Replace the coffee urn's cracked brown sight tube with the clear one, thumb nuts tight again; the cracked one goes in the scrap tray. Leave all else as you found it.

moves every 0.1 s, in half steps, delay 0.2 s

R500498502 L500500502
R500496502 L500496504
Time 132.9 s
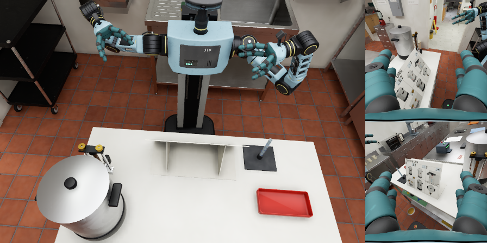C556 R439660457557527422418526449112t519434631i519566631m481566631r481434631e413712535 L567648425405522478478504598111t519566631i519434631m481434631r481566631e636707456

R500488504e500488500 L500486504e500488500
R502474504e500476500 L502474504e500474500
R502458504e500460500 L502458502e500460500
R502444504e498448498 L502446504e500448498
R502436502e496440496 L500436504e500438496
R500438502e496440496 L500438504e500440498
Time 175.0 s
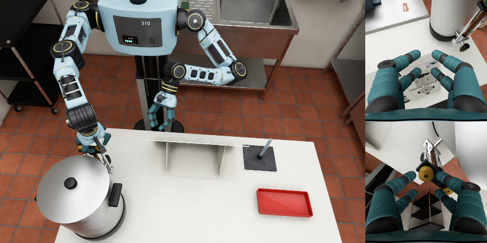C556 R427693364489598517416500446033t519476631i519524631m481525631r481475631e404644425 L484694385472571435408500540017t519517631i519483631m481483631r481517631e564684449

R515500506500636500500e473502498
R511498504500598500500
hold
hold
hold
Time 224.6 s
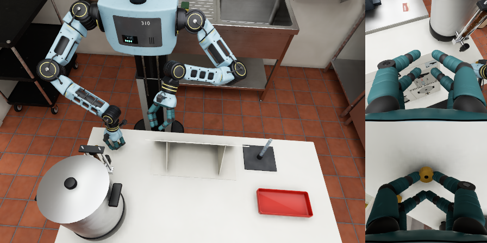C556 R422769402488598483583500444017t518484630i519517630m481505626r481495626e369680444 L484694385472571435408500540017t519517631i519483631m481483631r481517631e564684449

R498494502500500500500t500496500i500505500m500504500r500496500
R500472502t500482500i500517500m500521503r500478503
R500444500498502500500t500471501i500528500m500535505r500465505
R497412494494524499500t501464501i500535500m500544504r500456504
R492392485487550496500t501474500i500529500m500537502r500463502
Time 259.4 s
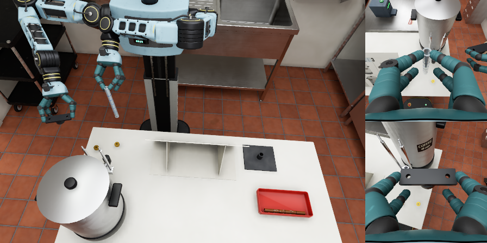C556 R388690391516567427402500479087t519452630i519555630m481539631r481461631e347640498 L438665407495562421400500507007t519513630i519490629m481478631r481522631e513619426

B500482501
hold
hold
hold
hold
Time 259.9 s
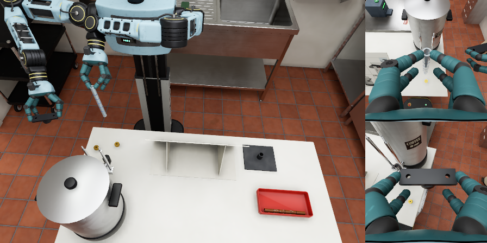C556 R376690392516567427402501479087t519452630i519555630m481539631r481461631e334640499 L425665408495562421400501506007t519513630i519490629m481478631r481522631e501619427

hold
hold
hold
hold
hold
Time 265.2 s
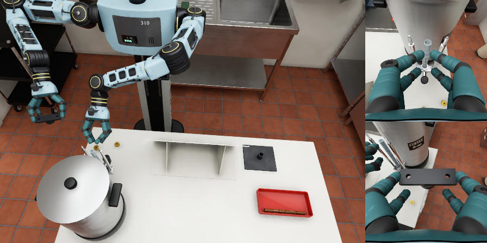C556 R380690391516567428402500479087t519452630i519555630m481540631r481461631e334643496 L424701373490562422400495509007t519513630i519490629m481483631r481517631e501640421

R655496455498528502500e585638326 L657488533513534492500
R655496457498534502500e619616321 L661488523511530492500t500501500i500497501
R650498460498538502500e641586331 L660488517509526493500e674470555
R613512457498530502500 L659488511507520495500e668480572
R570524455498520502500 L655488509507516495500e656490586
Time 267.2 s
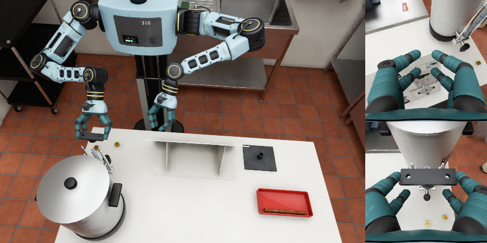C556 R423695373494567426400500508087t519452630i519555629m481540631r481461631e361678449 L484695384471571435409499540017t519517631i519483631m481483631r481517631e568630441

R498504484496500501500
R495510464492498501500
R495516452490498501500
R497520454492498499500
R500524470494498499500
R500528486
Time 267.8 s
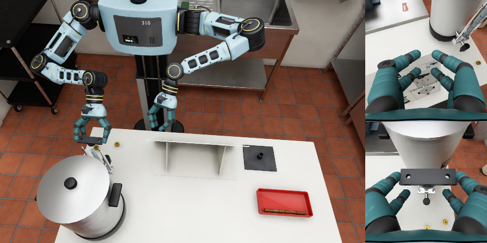C556 R423696369494565424400500507087t519452630i519555629m481540631r481461631e362679448 L484695384471571435409499540017t519517631i519483631m481483631r481517631e568630441

R500532498
R498530502
R498520502
hold
R500504502
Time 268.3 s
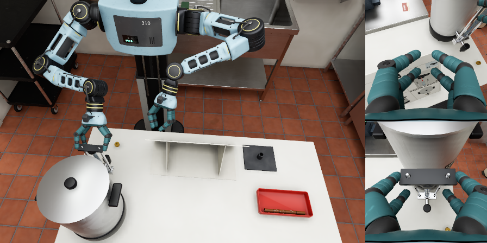C556 R422701364495563422400500507087t519452630i519555629m481540631r481461631e363681449 L484695384471571436409499540017t519517631i519483631m481483631r481517631e568630441

hold
hold
hold
hold
hold
hold
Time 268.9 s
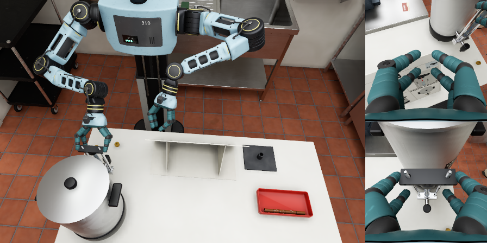C556 R422703364495563422400500506087t519452630i519555629m481540631r481461631e363682450 L484695384471571435409499540017t519517631i519483631m481483631r481517631e568630441

R500500500
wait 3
Rt500504500i500493501
Rt500499500i500499500
Rt500498500i500502500m500502500r500498500
R499498506t500496500i500504500m500505500r500495500
R501486518t500491500i500509500m500516500r500483500
R501474532t500489500i500509501m500518500r500481500e488490502
R502466542t500494501i500502502e486488502
R503466544t500499501i500496502e488488502
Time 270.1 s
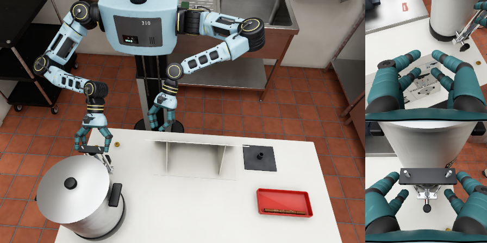C556 R422703365495563422400500506098t519446630i519560629m481545631r481455631e363682450 L484695384471571436409499540017t519517631i519483631m481483631r481517631e568630441

R501476532i500495501
Rr500499500
Rt500501500i500498500
R500498502
hold
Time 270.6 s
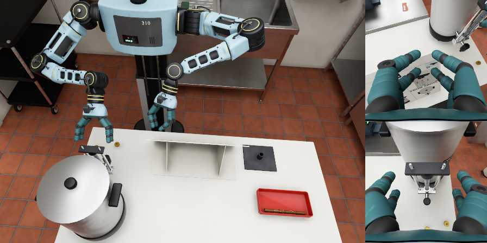C556 R423698372495563422400500506103t519440631i519560631m481559631r481441631e360680451 L484695384471571435409499540017t519517631i519483631m481483631r481517631e568630441

hold
R498516531511484519500t500511500i500489500m500489500r500512500
R497534559524464539500i500488500
R493556586539440561500t500511500i500489500m500489500r500512500
R488572599549424572500t500511500i500489500m500489500r500512500
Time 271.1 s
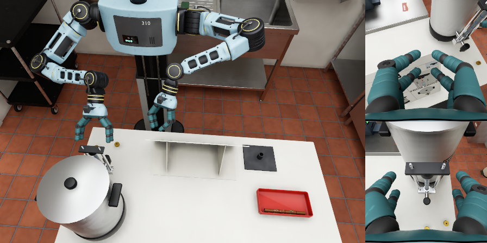C556 R423698372495564423400498505097t519444631i519557631m481557631r481443631e360680451 L484695384471571436409499540017t519517631i519483631m481483631r481517631e568630441

R487584601554412579500t500511500i500489500m500489500r500512500e476468504
R488590597559402582500t500511500i500489500m500489500r500512500
R490590584558394580500t500511500i500489500m500489500r500512500
R492594570558388576500t500511500i500488500m500488500r500512500
R496596555555382569500t500505500i500490500m500490500r500505500
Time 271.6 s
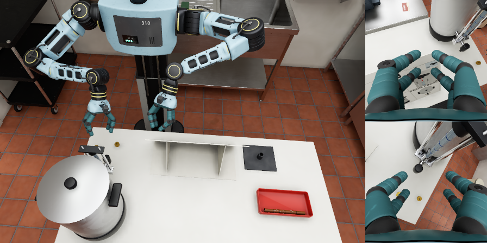C556 R421713391494582444424460449061t519463631i519539631m481540631r481462631e355675453 L484695384471571435409499540017t519517631i519483631m481483631r481517631e568630441

R500598542554380561500t500504500i500495500m500495500r500505500
R502600528550376553500t500505499i500494499m500494499r500506499e528496472
R504604516547372546500t500514496i500481494m500481494r500521494e532496469
R507608503541366534500t500501500i500499500m500499500r500501500e530498473
R509610495538370525500t500496501
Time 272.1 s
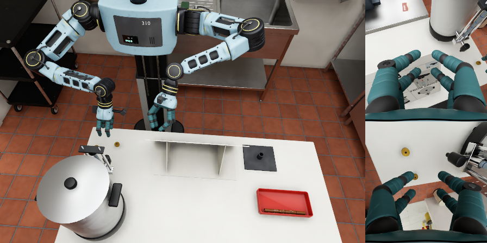C556 R420733403485594470510471405038t519473631i519527631m481528631r481473631e358674448 L484695384471571435409499540017t519517631i519483631m481483631r481517631e568630441

R507602493528400514500m500508502
R503590495517436508500
R502560500508470501500
hold
R500508502500496498500
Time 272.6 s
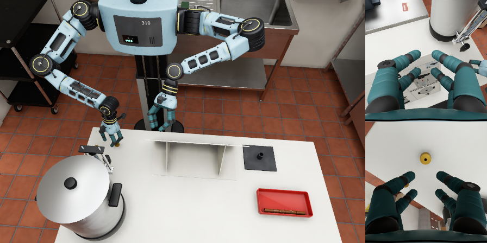C556 R422754402486597482577499436035t519474631i519525631m481525631r481475631e365675444 L484695384471571435409499540017t519517631i519483631m481483631r481517631e568629441

hold
hold
hold
R500518502
R501538504
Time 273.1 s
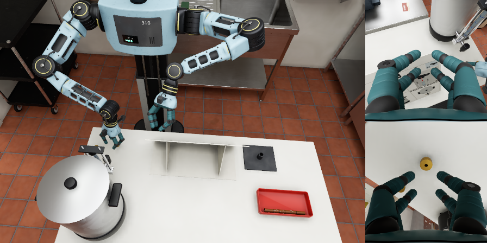C556 R422760402488598483583500444036t519474631i519526631m481526631r481474631e366677444 L484695384471571435409499540017t519517631i519483631m481483631r481517631e568630441

R501550504
R500548502
R500532502
R500516502
hold
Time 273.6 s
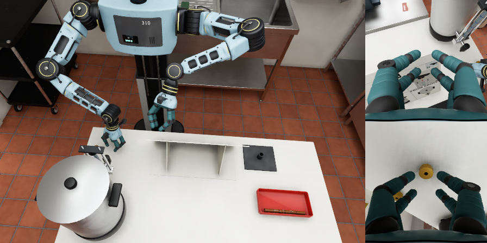C556 R422767402488598483583501444036t519474631i519526631m481526631r481474631e368680445 L484695384471571436409499540017t519517631i519483631m481483631r481517631e568630441

hold
hold
R500500502500502500500t500511500i500489500m500489500r500511500
Rt500511497i500483495m500484495r500516495
Rt500504500i500496500m500496500r500504500
Rt500501500i500498500m500497500r500502500
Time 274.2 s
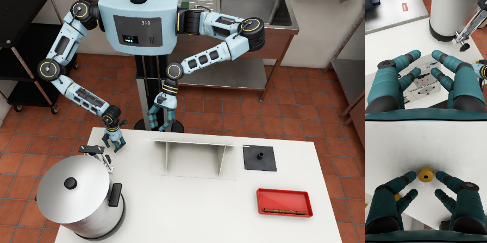C556 R422769402488598483583500444032t519476631i519524631m481524631r481476631e369681445 L484695384471571435409499540017t519517631i519483631m481483631r481517631e568630441

R498498502500498500500t500519493i500474488m500477490r500523490
R498494502t500533481i500454467m500457469r500543469
R500472502500496500500t500539472i500449451m500456456r500545455
R500442500500492500500t500535477i500451456m500465467r500536466e483470492
R501410492500472500500t500532480i500452459m500467470r500534469e472450490
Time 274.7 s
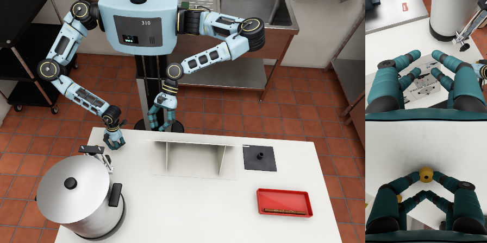C556 R422769402488598483583500444017t519484630i519517631m481505626r481495626e369681445 L484695384471571436409499540017t519517631i519483631m481483631r481517631e568630441

R501388482500450500500t500531481m500467471r500533470
R502374471500426500500i500452460
R503366465500408500500
R502362461500398502500
R504360461502394502500
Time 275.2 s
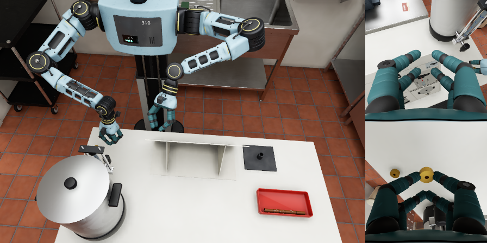C556 R423751399493598480593500464017t519485629i519517631m481504626r481495626e363671443 L484695384471571436409499541017t519517631i519483631m481483631r481517631e568629441

R504360459502392502500
R502362461502390500500
R500362460500390500500
R498364458500390500500e501442492
R497366454500390500500t500530482m500468472r500533471
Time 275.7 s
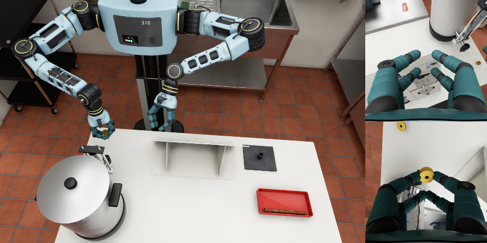C556 R424721390509598482590500544017t519485629i519517631m481504626r481495626e357657444 L484695384471571435409499540017t519517631i519483631m481483631r481517631e568629441

R495368450500390500500
R490372445502392500500
R487380437500394500500
R481398424500400500500
R477422414500412500500
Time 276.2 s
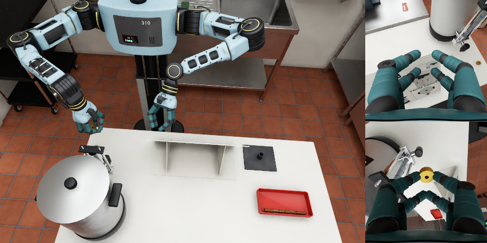C556 R422693380519598494533500594017t519485629i519517631m481505626r481495626e359647441 L484695384471571435409499540017t519517631i519483631m481483631r481517631e568629441

R476462419500436500500
R482494434498462500500
R488512461
R491510483496494503500
hold
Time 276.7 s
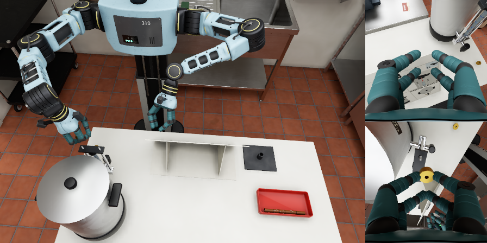C556 R419682364521598505483499599017t519485629i519517631m481505626r481495626e375641431 L484695384471571436409499540017t519517631i519483631m481483631r481517631e568629441

hold
hold
Ri500452459
R500514502
R500538500e502512500
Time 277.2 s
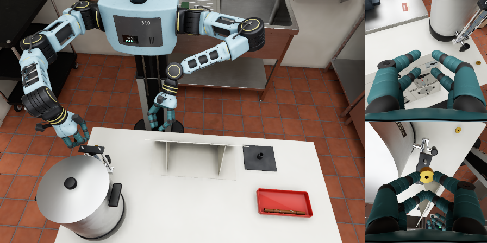C556 R418683363520598504481500598017t519485629i519517631m481505626r481495626e377642430 L484695384471571435409499540017t519517631i519483631m481483631r481517631e568629441

R498556500e500520500
R498558500
R498542502
R499524504
hold
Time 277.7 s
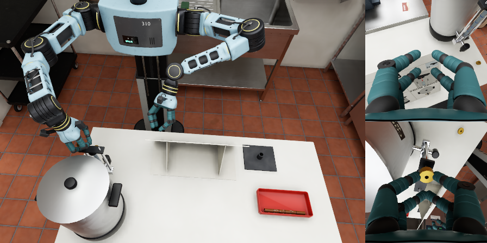C556 R418691362520598504481500598017t519485629i519517631m481505626r481495626e377644430 L484695384471571436409499540017t519517631i519483631m481483631r481517631e568630442

hold
hold
Rt499531482i501452458m500467471r500533470
R498500502500502498500
R498500500500516498500
R500500498500534498500
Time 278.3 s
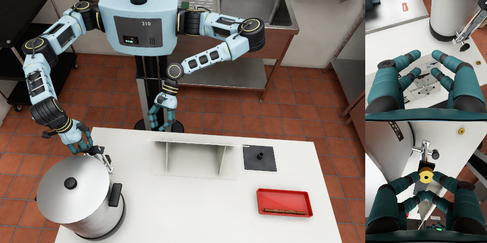C556 R418694362520598504481500598017t519484629i519517630m481504626r481495626e377646430 L484695384471571435409499540017t519517631i519483631m481483631r481517631e568630442

R499500494498558500500
R497500492498580500500
R494500489498608500500e475492512
R492500487498630500500
R488500488498646500500
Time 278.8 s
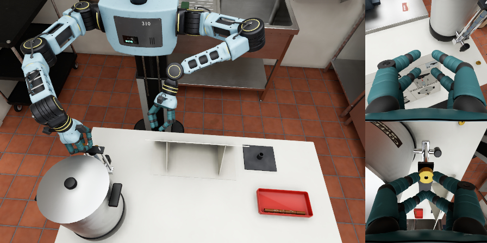C556 R418694361520598500503500600017t518484629i519517630m481504626r481495626e374646431 L484695384471571436409499541017t519517631i519483631m481483631r481517631e568630442

R484500490498652498500
R483500492498654498500
R479500497498654498500e509484495
R480500501498654500500
R479500505498654500500
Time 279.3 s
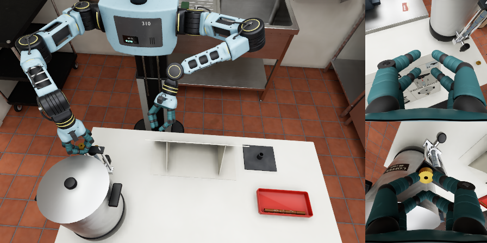C556 R416694358509598482589500546017t518484629i519517630m481504626r481495626e370644433 L484695384471571436409499540017t519517631i519483631m481483631r481517631e568630441

R481500509498656500500
R482500513498654500500e542492482
R485500518500654500500e546496481
R489500520500654500500e552496480
R493500521500654500500e552504482
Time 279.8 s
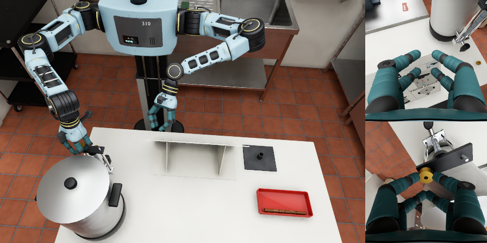C556 R411694358488598483581500442017t518484629i519516630m481504626r481495626e375642431 L484695384471571435409499540017t519517631i519483631m481483631r481517631e568630441

R497500523498654502500e552506484
R502500524498654502500e552506484
R506500523500654502500
R509500521500654500500
R513500518500654500500
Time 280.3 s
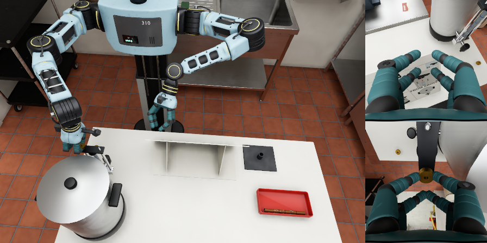C556 R409694362480598503485500401017t518484629i519516630m481504626r481495626e384642428 L484695384471571435409499540017t519517631i519483631m481483631r481517631e568629441

R516500514498654500500
R518500511498654500500e511506494
R519500507498654500500
R519500503500646500500
R514500502500606500500
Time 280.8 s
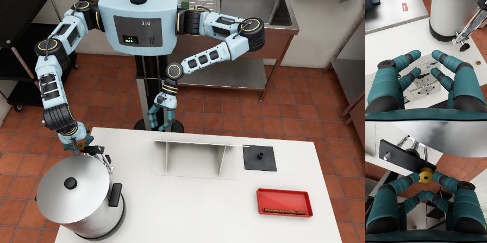C556 R412694365491598519409500459017t518484629i519516630m481504626r481495626e390644427 L484695384471571435409499540017t519517631i519483631m481483631r481517631e568630441

hold
R502500502500522498500
hold
hold
hold
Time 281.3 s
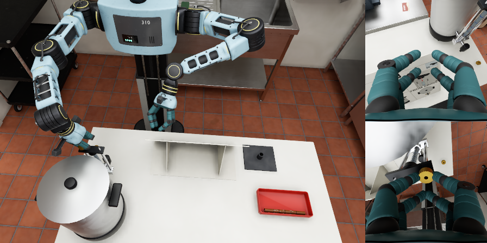C556 R415694365507598519407499536017t518484629i519516630m481504626r481495626e387645427 L484695384471571436409499540017t519517631i519483631m481483631r481517631e568629441

R499498504500492500500t501517493i499470484m500481488r500519488
R497498505500484500500t500501500i500501500m500501500r500501500
R495498505500458500500t500498500i500502500m500502500r500498500
R491498505500430500500t500496500i500504500m500503500r500496500
R486498504500398500500t500494500i500505500m500509502r500489502
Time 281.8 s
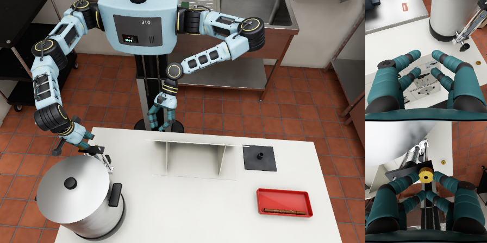C556 R415694365507598520405500532020t518482630i519518631m481507627r481494627e387645427 L484695384471571435409499540017t519517631i519483631m481483631r481517631e568629441

R482498505500376500500t500493501i500505500m500513503r500487503e521486495
R482494501500364500500t500497500m500513503r500488503e512486498
R482490499500358500500t500499500m500510502r500491502e502484498
R485482494500356500500t501500501m500506502r500494502
R486478490500356502500
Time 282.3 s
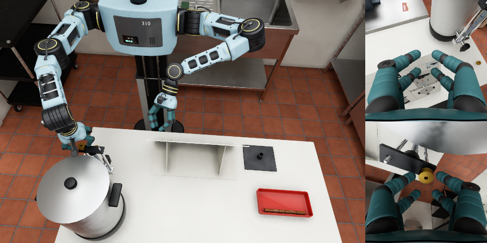C556 R412693365491598518410500456033t518475630i519525631m481520629r481481630e389643427 L484695384471571435409499540017t519517631i519483631m481483631r481517631e568630441

R490476487500356502500m500502501
R492480485502356502500r500499500
R496488486502358500500e469486509
R500494486502358500500
R504498487502358500500
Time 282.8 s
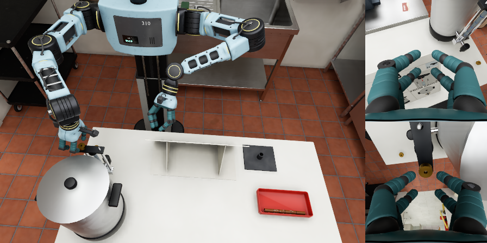C556 R410690362479598504481500402034t519475631i519525631m481524631r481476631e385640428 L484695384471571436409499541017t519517631i519483631m481483631r481517631e568630441

R508498489500356500500
R511498490500356500500
R513498492500356500500e464506515
R516500496500356500500e470508513
R518498499502356500500e479508509
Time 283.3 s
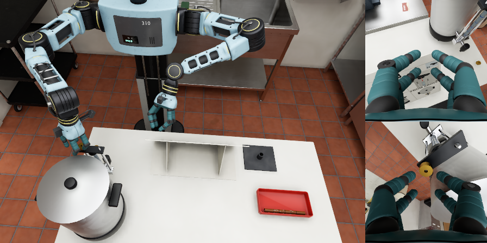C556 R411689358487598483581500441034t519475631i519525631m481524631r481476631e376640431 L484695384471571436409499541017t519517631i519483631m481483631r481517631e568630441

R519498503502356500500e485514506
R517500506500356500500e490512503
R518500510500356498500
R514500512500356500500
R513506516500356500500
